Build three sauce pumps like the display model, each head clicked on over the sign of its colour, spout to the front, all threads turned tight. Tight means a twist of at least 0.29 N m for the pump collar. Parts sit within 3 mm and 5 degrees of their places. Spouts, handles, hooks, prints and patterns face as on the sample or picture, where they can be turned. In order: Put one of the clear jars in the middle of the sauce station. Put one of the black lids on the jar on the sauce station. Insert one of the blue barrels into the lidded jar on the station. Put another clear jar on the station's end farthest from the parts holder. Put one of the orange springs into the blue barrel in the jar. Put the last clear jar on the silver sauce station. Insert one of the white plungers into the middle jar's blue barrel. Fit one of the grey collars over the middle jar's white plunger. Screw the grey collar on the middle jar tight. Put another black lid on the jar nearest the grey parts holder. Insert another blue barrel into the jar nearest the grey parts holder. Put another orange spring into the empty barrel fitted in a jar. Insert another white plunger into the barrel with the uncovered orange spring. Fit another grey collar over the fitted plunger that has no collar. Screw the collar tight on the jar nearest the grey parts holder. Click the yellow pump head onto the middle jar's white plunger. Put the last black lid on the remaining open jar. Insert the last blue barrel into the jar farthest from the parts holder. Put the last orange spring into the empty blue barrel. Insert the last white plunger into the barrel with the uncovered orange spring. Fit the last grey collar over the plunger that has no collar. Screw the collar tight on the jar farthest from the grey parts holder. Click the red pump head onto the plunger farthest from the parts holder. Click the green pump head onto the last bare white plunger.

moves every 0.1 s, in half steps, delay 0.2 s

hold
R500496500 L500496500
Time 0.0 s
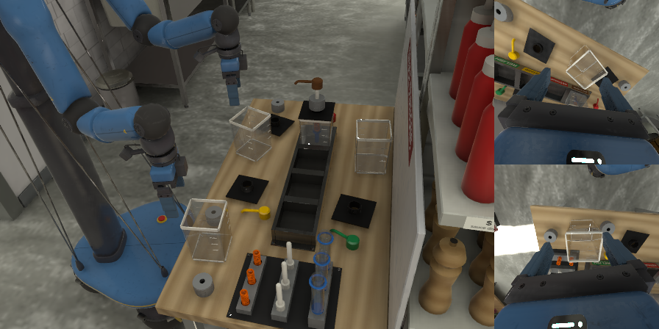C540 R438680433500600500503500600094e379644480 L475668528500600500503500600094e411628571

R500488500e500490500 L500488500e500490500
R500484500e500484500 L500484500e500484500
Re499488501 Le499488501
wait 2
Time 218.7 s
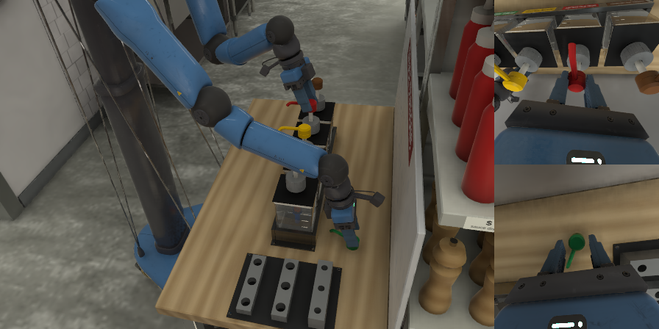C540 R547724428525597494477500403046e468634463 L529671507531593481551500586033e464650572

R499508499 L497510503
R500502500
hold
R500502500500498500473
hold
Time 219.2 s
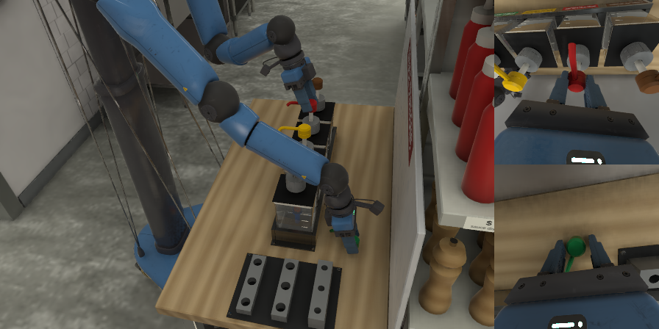C540 R547728428525597494477500403046e470631462 L529671507531593482551500586033e464650572

hold
hold
hold
hold
hold
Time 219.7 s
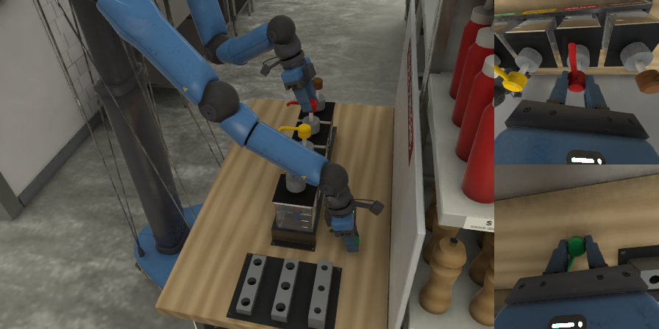C540 R547729428525597494478500403033e470631462 L529671507530593482551500586033e464650572

hold
L500500500500500500500
hold
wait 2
L500500500500500500513
L500504500501500501500
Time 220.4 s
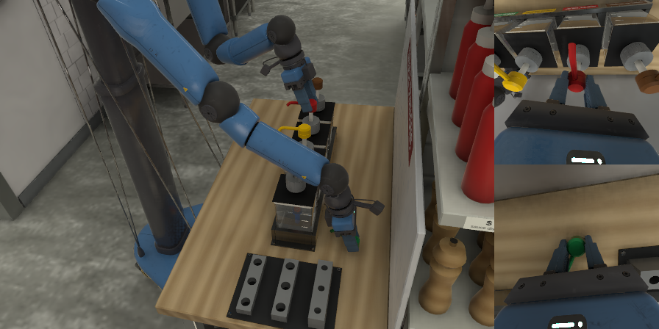C540 R547729428525597494478500403032e470631462 L529671507530594482551500586033e464650572

L499508501
L499508501503500503500
L499508501
hold
hold
hold
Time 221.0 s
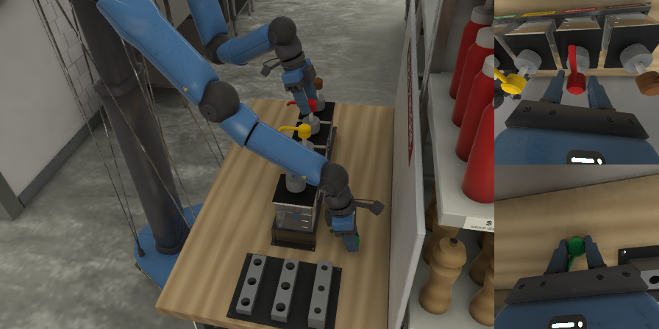C540 R547729428525597494478500403032e470631462 L529672507529594483551500586046e464650571

R500498500 L500496500
R500488500e504484499 L500486500e499488501
R500470500e504466499 L500472500e499470501
R500458500e503456500 L499460501e497460503
R499458501e501456499 L499460501e499460501
R499468501e501466499 L499468501e499468501
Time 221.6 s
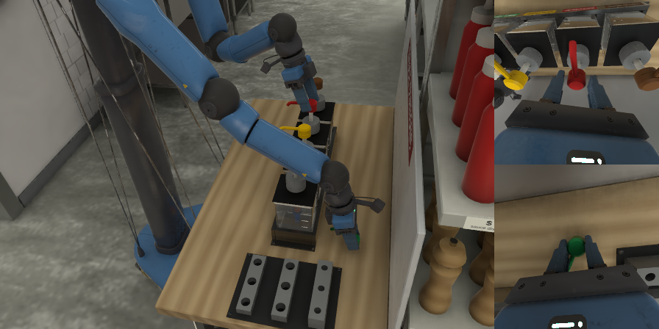C540 R548724428525597494478500403032e471626462 L529667507529594483551500586046e464644571

R499484501e501482499 L500484500e499484501
hold
hold
hold
hold
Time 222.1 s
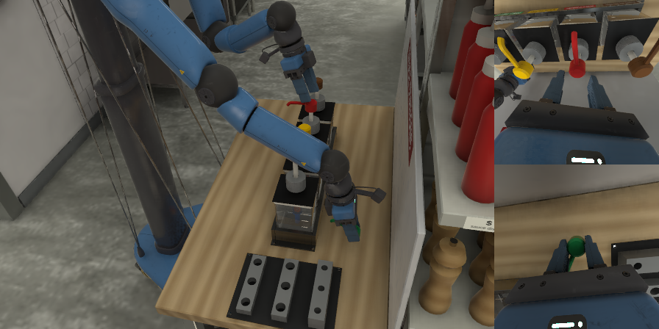C540 R547719428525597494478500403032e471621462 L529662507529594483551500586046e464640572

R496486501500502500500
R494470503
R493444504
R493422507
R488400508
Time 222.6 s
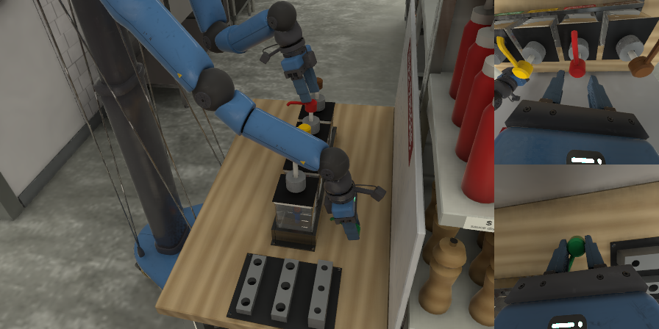C540 R547716429525597494477500403032e467624464 L529662507529594483551500586046e464640571

R485384510500498500500
R479378513500494500500
R475380517501492501500
R465384523501486501500
R454392530500480503500
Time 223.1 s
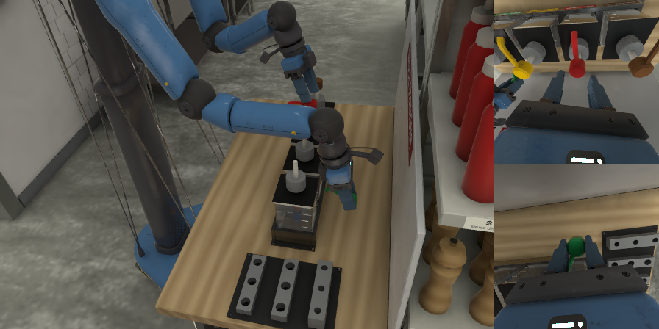C540 R543688431526596494479499402032e456633469 L529662507529594483551500586046e464640571

R437412540500474503500
R422434548501466501500
R415462549501464501500
R418484546500464500500
R433508536500470500500
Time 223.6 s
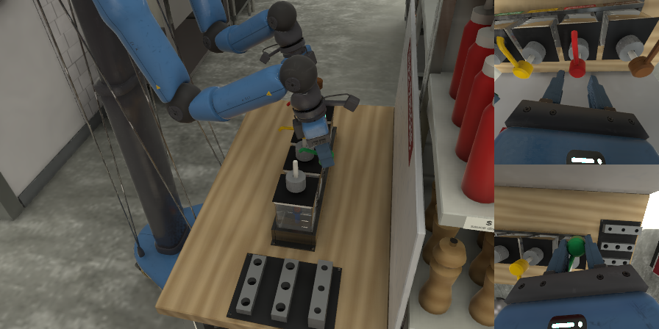C540 R526660442526596500503499400032e444639475 L529662507529594483551500586046e464640571

R452524524501478501500
R475528511501486501500
R493524504
R500516500
hold
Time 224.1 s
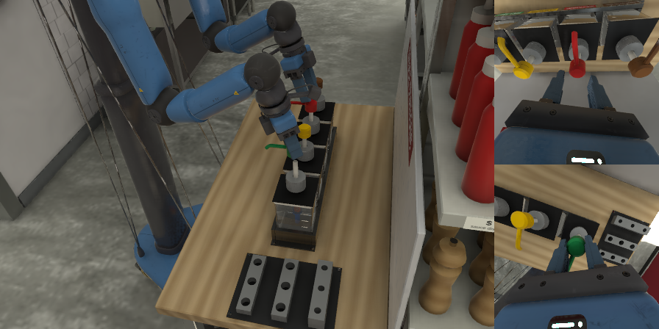C540 R512664449525597506524499403032e433642479 L529662507529594483551500586046e464640571

hold
hold
hold
hold
hold
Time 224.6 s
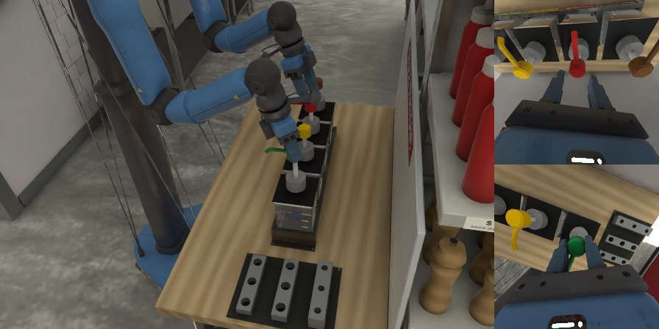C540 R512665449525597506524499403032e433642479 L529662507529594483551500586046e464640571

R504506499
R506516497501498501500
R504524499
R501528499
R500530500
R499534501500500500500
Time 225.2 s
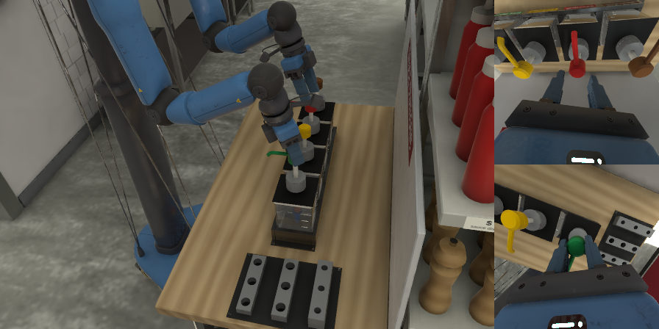C540 R513668448525597507525500403032e433642479 L529662507529594483551500586046e464640571

R499542501
R500546500
R499542499
R499542499
hold
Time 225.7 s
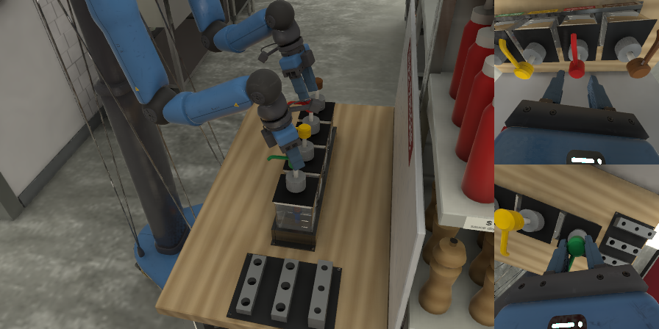C540 R513671449527596506525499403033e432642480 L528661508529594483551500586046e464639572

hold
R499532499
R499524499
R500516500
R500510500
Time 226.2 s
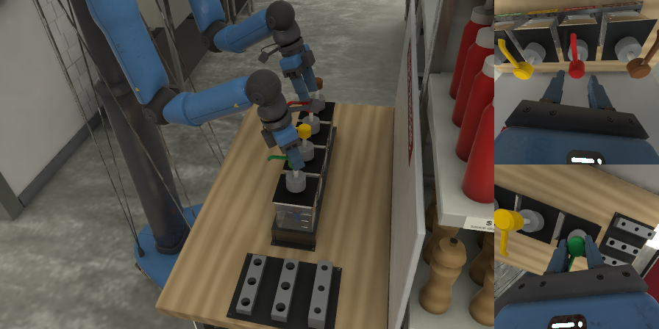C540 R513671448527596506525499403032e432642480 L529662508529594483551500586046e464640572

R499508501
hold
hold
R497506503
hold
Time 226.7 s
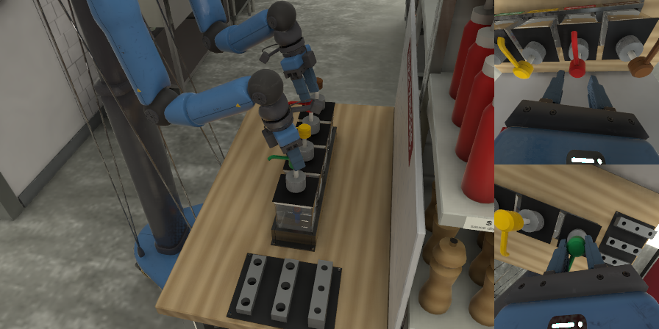C540 R513671448526596506525500403032e432642480 L529662507529594483551500586046e464640571

R498506504
hold
hold
hold
R500500500500500500500
hold
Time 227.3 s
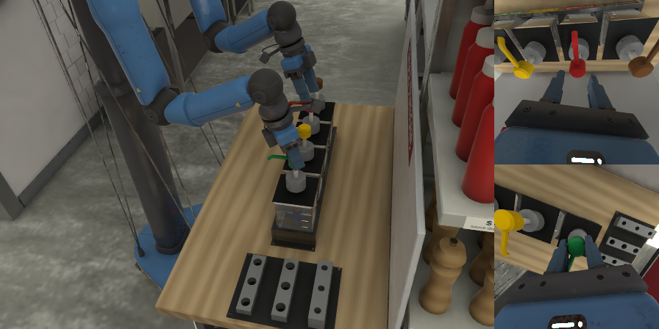C540 R513671449526596506525499403032e432642480 L529662507529594483551500586046e464640571

hold
hold
R499500501500500500513
R499502501
R499504501501500501500
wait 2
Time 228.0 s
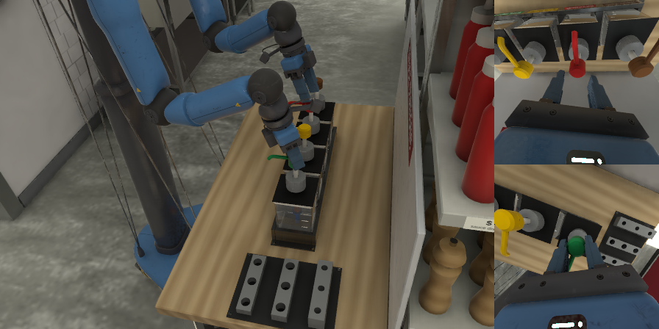C540 R513671449525597506525500403045e432642480 L529662507529594483551500586046e464640571

hold
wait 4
R499494501
R499482501
R500468500
R500452500499500499500
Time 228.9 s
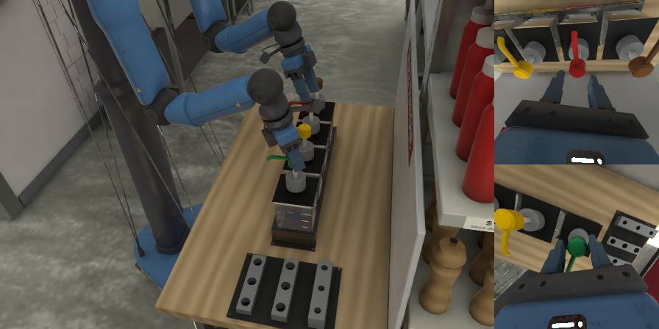C540 R513670449525597506525500403045e432642480 L529662507529594483551500586046e464640571

R494444500500500497525
R476446497503502489500
R454456493505502482500
R426468489505500479500
R412480485505498479500
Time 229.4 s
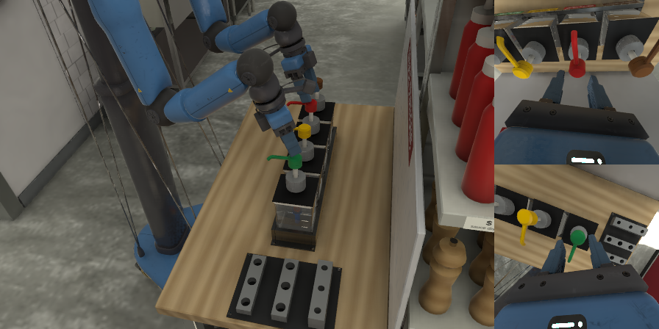C540 R509657448531595507524500403045e433642479 L529662507529594483551500586046e464640571

R419492487504498483500
R440498492503496489500
R462500496502496493500
R480500499
hold
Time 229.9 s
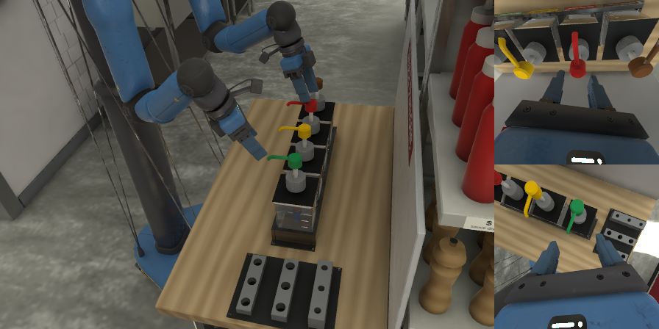C540 R489653445546588512526499404070e417644488 L529662507529594483551500586046e464640571

hold
R499500499
hold
L497496500
L495488497500502503500
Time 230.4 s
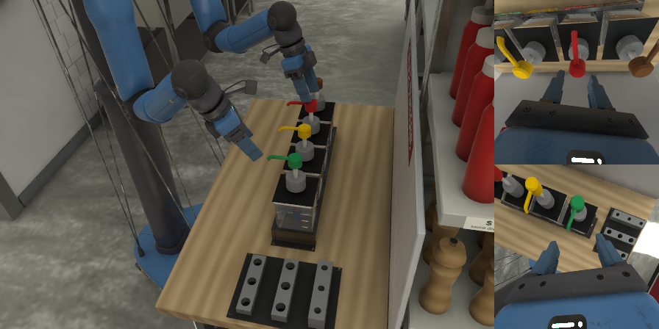C540 R488653445546588512527499404070e416644489 L529662507529594483551500586046e464640571

L492482485503504506500
L488478465505510509500
L482478441509516513500
L476482419512522516500
L475490412513524515500
